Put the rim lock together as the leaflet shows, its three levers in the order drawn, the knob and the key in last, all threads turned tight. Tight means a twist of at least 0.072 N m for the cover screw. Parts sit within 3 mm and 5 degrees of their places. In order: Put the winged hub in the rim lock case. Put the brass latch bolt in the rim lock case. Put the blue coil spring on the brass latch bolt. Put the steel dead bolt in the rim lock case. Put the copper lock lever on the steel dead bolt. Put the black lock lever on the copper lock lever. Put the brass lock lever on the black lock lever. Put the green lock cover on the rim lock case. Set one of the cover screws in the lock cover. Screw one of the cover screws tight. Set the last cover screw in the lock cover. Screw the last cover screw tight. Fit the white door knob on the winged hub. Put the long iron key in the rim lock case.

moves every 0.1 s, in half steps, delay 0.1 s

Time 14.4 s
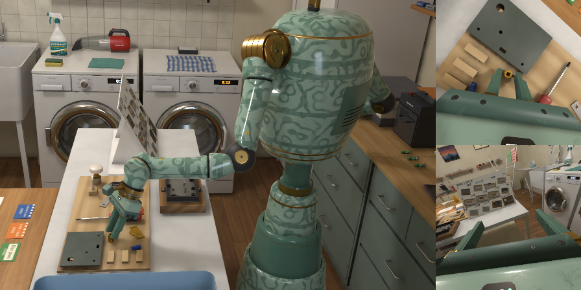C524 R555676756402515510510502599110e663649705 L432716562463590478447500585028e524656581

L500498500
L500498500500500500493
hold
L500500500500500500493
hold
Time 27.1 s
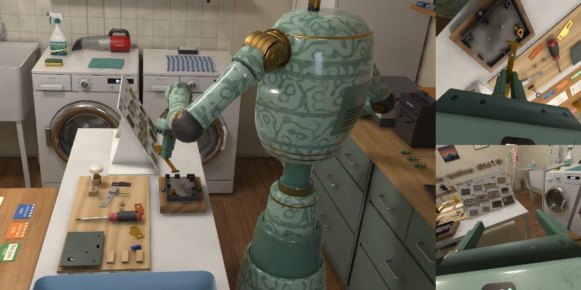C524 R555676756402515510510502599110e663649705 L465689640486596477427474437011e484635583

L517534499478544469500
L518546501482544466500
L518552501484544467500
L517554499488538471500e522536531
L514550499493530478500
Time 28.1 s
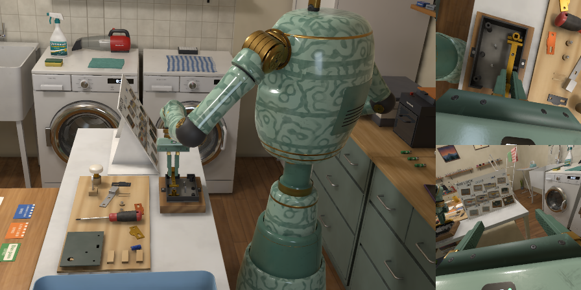C524 R555676756402515510510502599110e663649705 L471706640505591459401499486011e487644594

hold
L500506500
L499514498
L502516499
L502512499
L501512502
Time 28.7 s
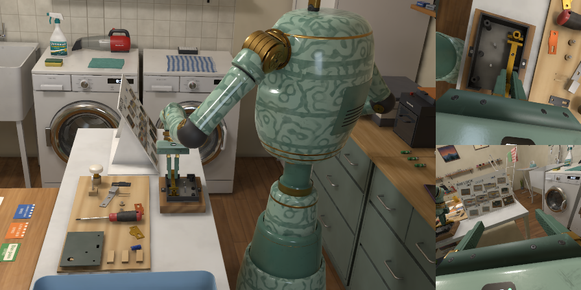C524 R555676756402515510510502599110e663649705 L471709640505591459401499486011e489645595

L500514500
L500518500
L501518502
L501510502
hold
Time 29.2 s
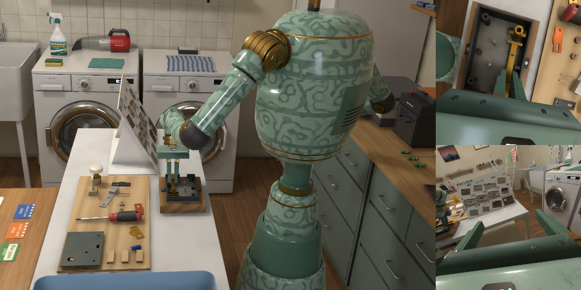C524 R555676756402515510510502599110e663649705 L471713640505591458401499486011e490647596

hold
L500500500500502500510
L500500500500502500505
hold
hold
hold
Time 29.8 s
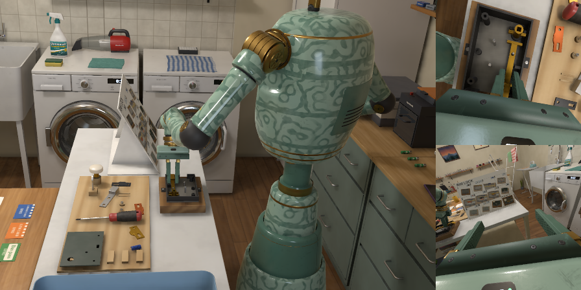C524 R555676756402515510510502599110e663649705 L471713640504591458401499487016e490647596

hold
L499466496501496502500
L497434490502490506525
L492432473505472516500e482464451
L491452456510454525500
L491476446513446530500
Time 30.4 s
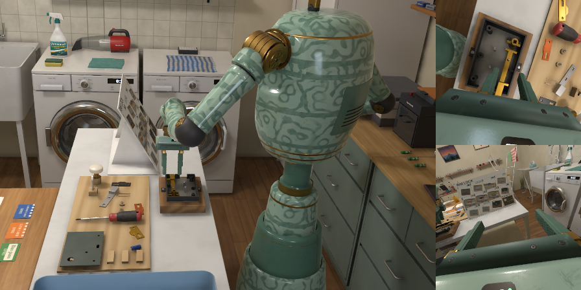C524 R555676756402515510510502599110e663649705 L469701635502593463406489468041e487640586

L488492446514446532500
L490498447517446532500
L489498450520450533500e529460427
L491500452523452533500
L491500452523452533500
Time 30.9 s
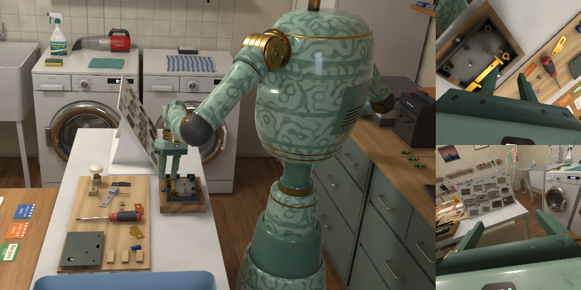C524 R555676756402515510510502599110e663649705 L467700622488597478437476426041e493629566

L491500452523452530500
L490500455525454529500e527446446
L491500452526452528500e538454451
L492500451526450528500e549466455
L491500446524446524500e563484461
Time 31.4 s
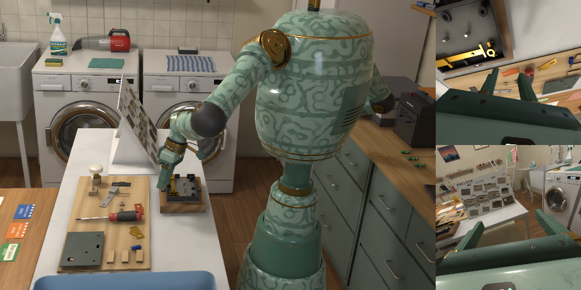C524 R555676756402515510510502599110e663649705 L464700609469595492482486403041e502616552

L490500442522440519500e574502468
L488500436519434511500e574514478
L488500436515432506500
L490500437508434501500
L489500440506434498500
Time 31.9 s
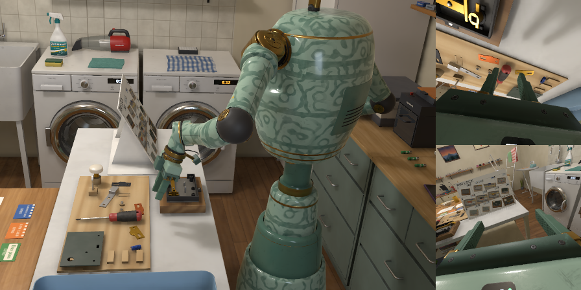C524 R556676756402515510510502599110e663649705 L461700593466593488540502408041e518618547

L489500443504436495500
L490500445501436494500
L490500447498438494500
L489500450496440495500
L489498450495440494500e484516512
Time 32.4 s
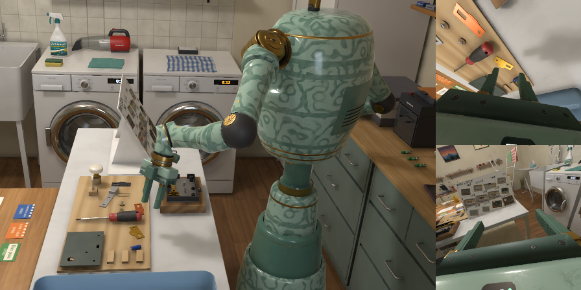C524 R556676756402515510510502599110e663649705 L458700579482595474584501445041e519622548

L491498449492440493500
L491500449491442495500
L489500450488442497500
L489498450486442498500
L491500449484442499500
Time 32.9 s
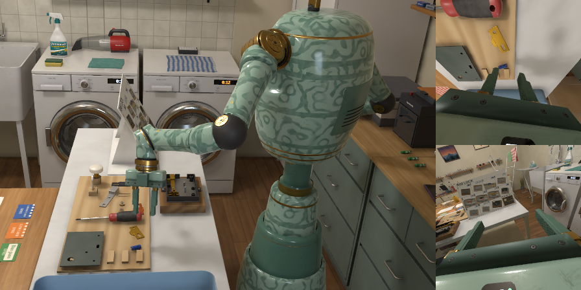C524 R555676756402515510510502599110e663649705 L455700565504592462600495497041e512624551

L490506447483440501500
L490518447482442503500
L490536457485454507500
L494552469489466506500
L499538486492482503500
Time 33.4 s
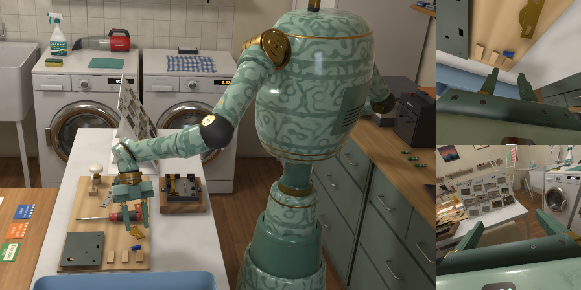C524 R555676756402515510510502599110e663649705 L452707553521587456590500543041e504628558

L499514496
hold
hold
L498516501500504500500
L497530502500506500500
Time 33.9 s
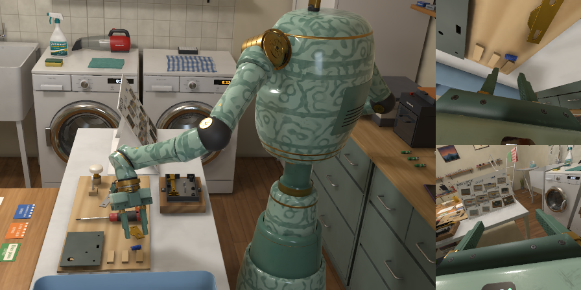C524 R556676756402515510510502599110e663649705 L452710552521587455590501544041e503630560

L498536504
L500530503
L501524502
L503518500500502500500
L500510500
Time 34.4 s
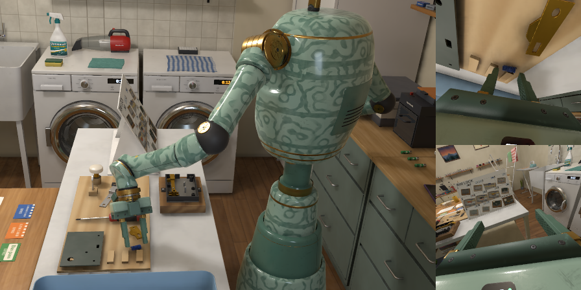C524 R555676756402515510510502599110e663649705 L452718553520587454591501542041e502634564

hold
hold
L500498500500500500496
hold
L500500500500500500496
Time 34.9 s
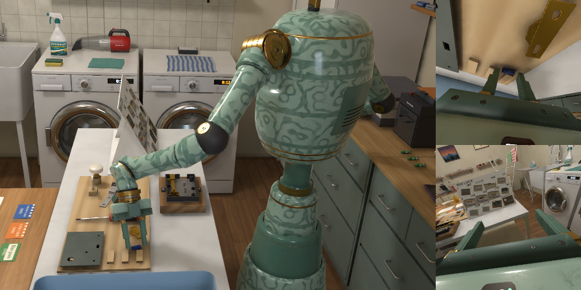C524 R555676756402515510510502599110e663649705 L452718553520587454591501542037e502635564

hold
L500500500500500500496
hold
L500498500500500500496
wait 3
L501472512504508502500
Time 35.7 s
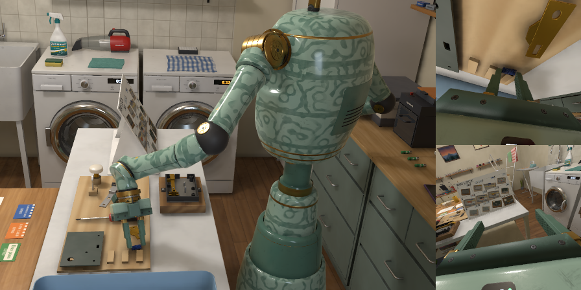C524 R555676756402515510510502599110e663649705 L452718553520587454591501542029e502635564

L504442528509518505500e527466456
L508430547515530506500e538458448
L512436561519538508500
L513452569519542511500
L511470570517544512500
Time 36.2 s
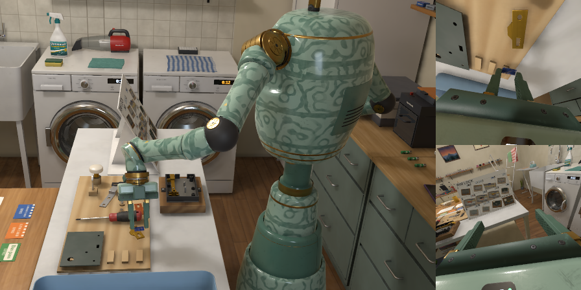C524 R556676756402515510510502599110e663649705 L453704564504592461598504519029e511625552

L511486570514548512500
L512494574513548513500
L513500579511550511500
L512500581509552511500
L512500584509554511500e514508502
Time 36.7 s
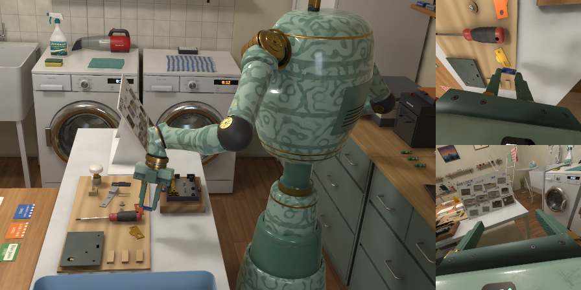C524 R556676756402515510510502599110e663649705 L457701583480595475596514477029e518625550

L514500587507556509500
L515500595503558508500
L515500597500562507500
L515500602500564503500
L517500603498562501500
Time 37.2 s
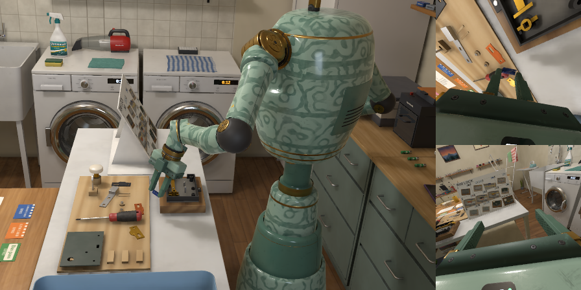C524 R555676756402515510510502599110e663649705 L461701608464593493570522432029e514627553

L515500602490560500500e461536541
L515500597480556503500
L514500587473550511500
L511502577471542518500
L510510558477530516500
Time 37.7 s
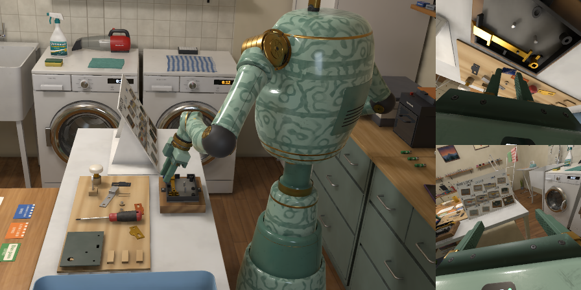C524 R555676756402515510510502599110e663649705 L465702632457590497527509404029e507641567

L507518542484520512500
L504516522493512508500
hold
hold
hold
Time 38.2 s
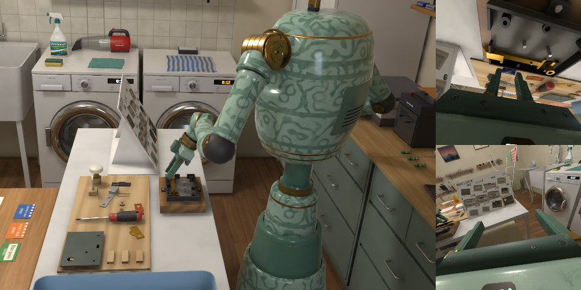C524 R555676756402515510510502599110e663649705 L466705640450586494513501401029e508646573

L500508500
L501518502
L501518502500500497500
L500512500
L499510498500500500500
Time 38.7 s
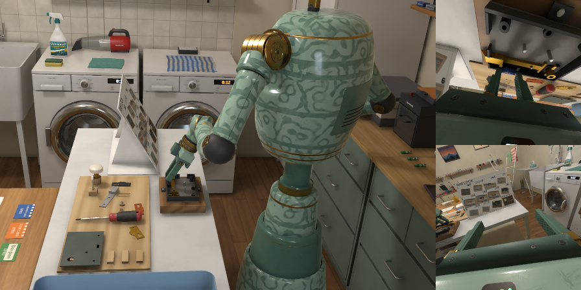C524 R555676756402515510510502599110e663649705 L466708640451587494513501401029e507646574

L500512500
hold
hold
L502500499
hold
L500500500500500500510
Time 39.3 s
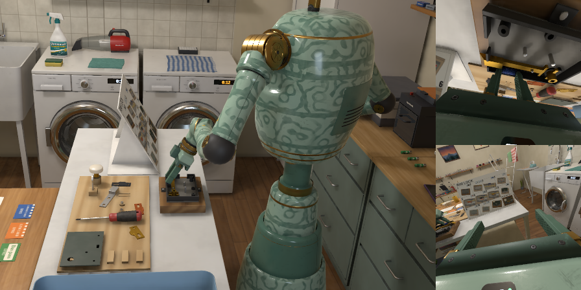C524 R555676756402515510510502599110e663649705 L466709640450587494513501401029e508647574

L500500500500500500504
L500500500500500500496
hold
hold
hold
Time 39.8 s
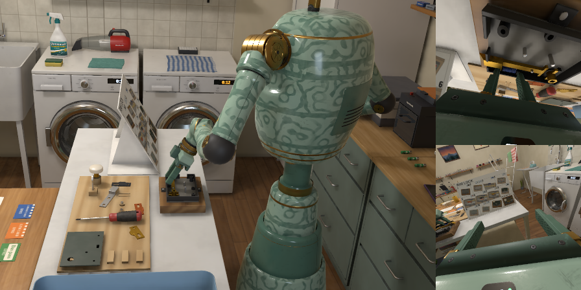C524 R555676756402515510510502599110e663649705 L466710640450587494513501401036e508647574

hold
L492478496505494496497
L481460492511488491500
L465470487522478486500
L449490483532468483500
L436498479537460486500
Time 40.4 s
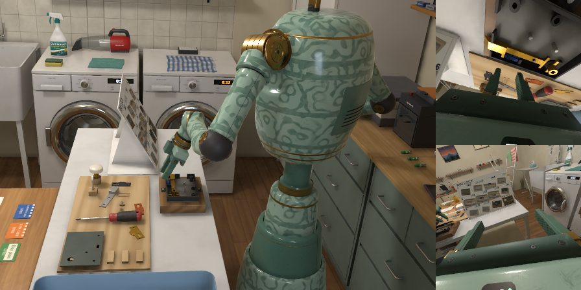C524 R556676756402515510510502599110e663649705 L459704638459591501529514405033e504641570

L428498475537454492500e497480482
L421498473528446494500
L418498472517442492500
L422500474511444484500
L428500475509446478500
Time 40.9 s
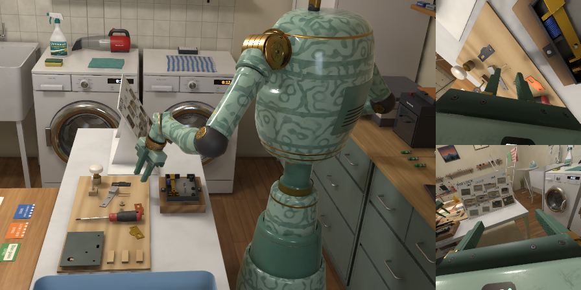C524 R556676756402515510510502599110e663649705 L439704631466594503570528434033e500641572

L434498477506452475500
L441500480505456471500
L445506482505458471500
L448516485504460472500
L457532487503468478500
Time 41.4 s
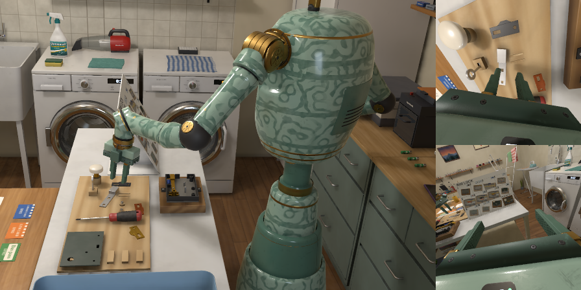C524 R555676756402515510510502599110e663649705 L423706626491600500595508471033e488641587

L471544489501478484500
L487532493500488493500
L496512498
hold
hold
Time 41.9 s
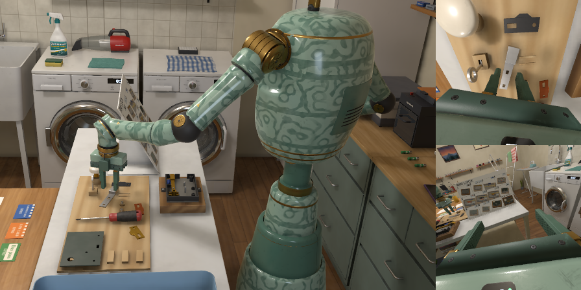C524 R556676756402515510510502599110e663649705 L419712624499600500598501481033e484641595

L499514496
L498528494501500502500
L500532497
L500526500
L500522500
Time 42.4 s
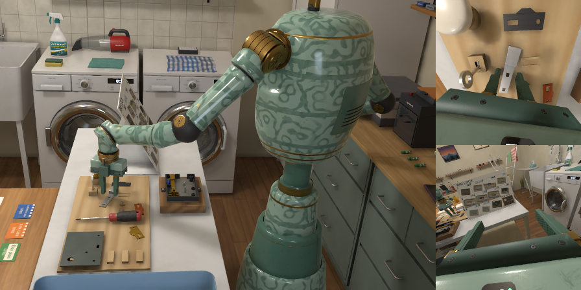C524 R555676756402515510510502599110e663649705 L418718624499600501598501481033e484642597

L500516500
hold
L500502500
hold
L500500500500500500467
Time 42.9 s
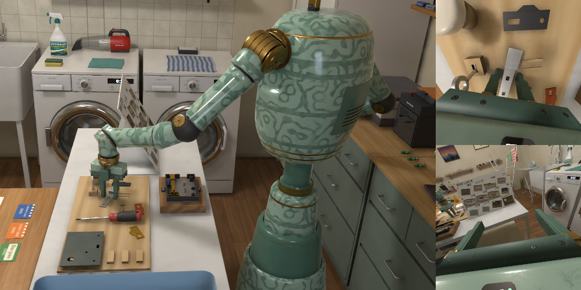C524 R555676756402515510510502599110e663649705 L418721624498600501598502481030e483642599

hold
hold
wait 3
L515474503500498503500
L535446509500494507500
L557434514501492512500e552510420
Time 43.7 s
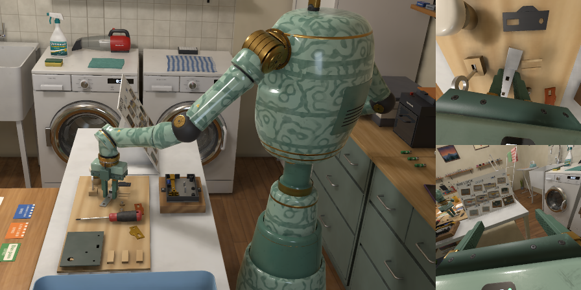C524 R555676756402515510510502599110e663649705 L420717624497600500598503482022e487643592

L576436520502490516500
L588446523504486522500
L594458526508486524500
L599476530510486520500e577512453
L603490529509486511500e576520474
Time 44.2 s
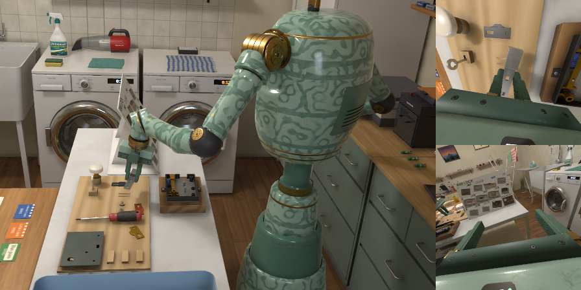C524 R555676756402515510510502599110e663649705 L442704630478597504597522493022e504645574

L607498531505484494500
L608500533502484476500
L611500533497484467500
L607500531496484468500
L588508526497486477500
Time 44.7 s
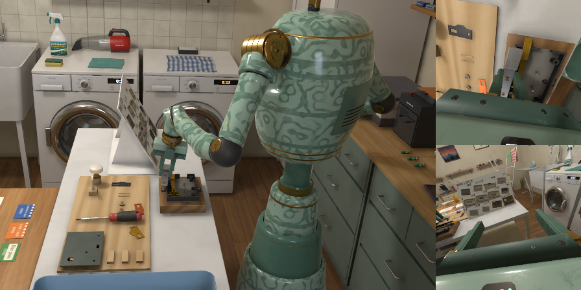C524 R555676756402515510510502599110e663649705 L470703638490600503599509508022e514650575

L562518518498492484500
L532516508498496491500
hold
hold
hold
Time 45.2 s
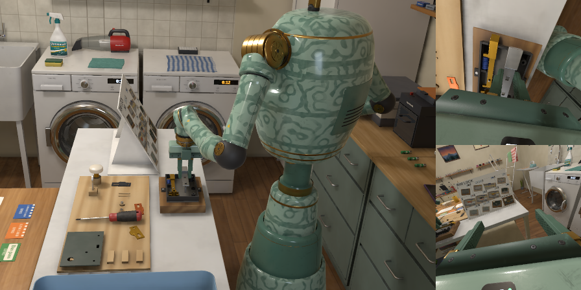C524 R555676756402515510510502599110e663649705 L481706641500600501599500514022e516652577

L500504500500500503500
L500510500e509506505
L500512500
L500510500
L500514500
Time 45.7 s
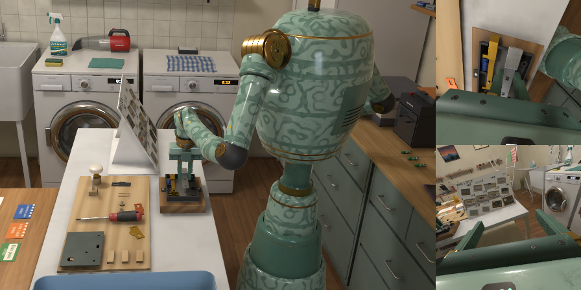C524 R555676756402515510510502599110e663649705 L480709641499600501599501514022e518653578

L500520500
L500522500
L500520500
L500512500
hold
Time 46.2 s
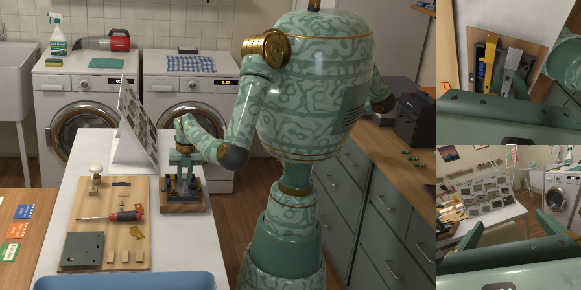C524 R555676756402515510510502599110e663649705 L480714641499600501599501514022e518653579

hold
L502498499500500500510
L500500500500500500505
L500500500
hold
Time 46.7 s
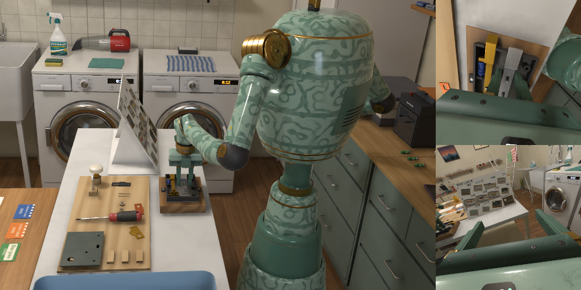C524 R556676756402515510510502599110e663649705 L480714641499600501599501514027e519653579

hold
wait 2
L499470498
L492444493501500502506
L465450474502496509500e492482476
L439470454504494515500e497478467
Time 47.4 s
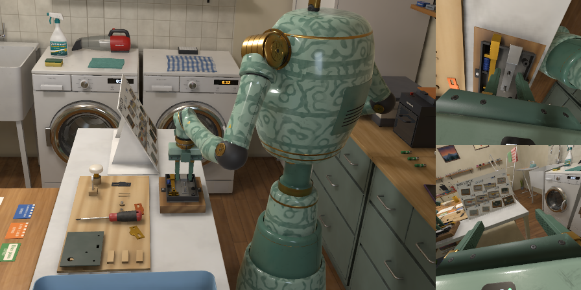C524 R556676756402515510510502599110e663649705 L478706639496600502599504515033e517651576

L421486440503492523500
L417494435502490526500
L418498437500490510500
L420502438497492490500
L422512441497492480500e445484510
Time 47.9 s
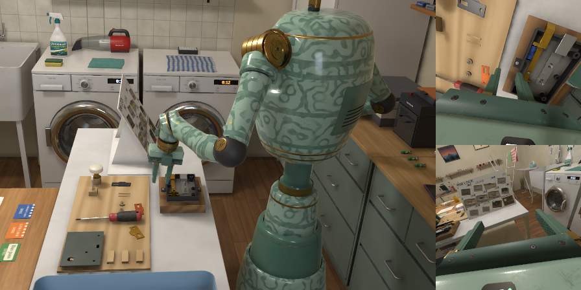C524 R556676756402515510510502599110e663649705 L457704623487599502597513522033e512644568

L428522447497492480500e450492521
L448534459499494486500
L466540473500496493500
L486528488
hold
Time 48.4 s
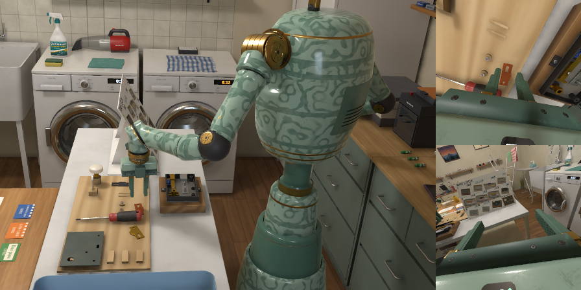C524 R555676756402515510510502599110e663649705 L444712614499600500596501526033e504644573

hold
hold
L500514500500498500500
L500528500
L501532502
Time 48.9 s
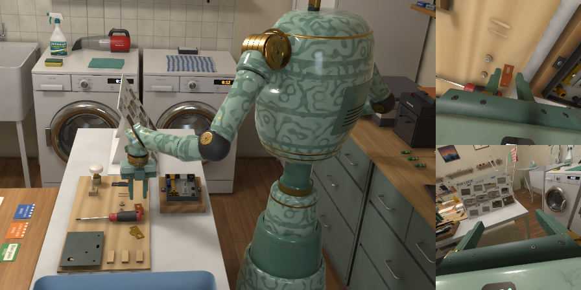C524 R555676756402515510510502599110e663649705 L444715614498600500596502527033e504645575

L501528502
L500522500
L500516500
hold
L501502502
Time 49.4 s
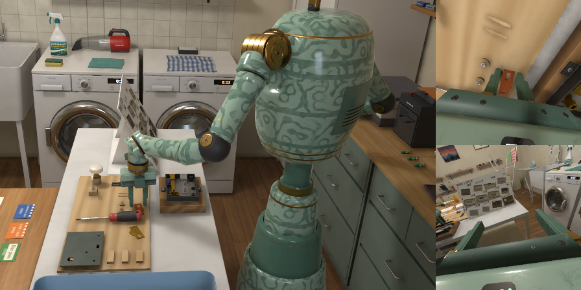C524 R555676756402515510510502599110e663649705 L444721614498600500596502527033e505647577

hold
L500500500500500500495
hold
L500500500500500500495
hold
L502500499500500500495
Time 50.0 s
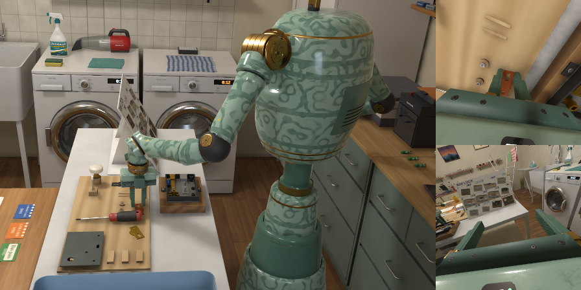C524 R555676756402515510510502599110e663649705 L444721614498600500596502527024e505647577

hold
L500500500500500500495
L500500500500500500504
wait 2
L500466500
L502434503
L518416514501502504500e506478465
L540420529500506507500e520484464
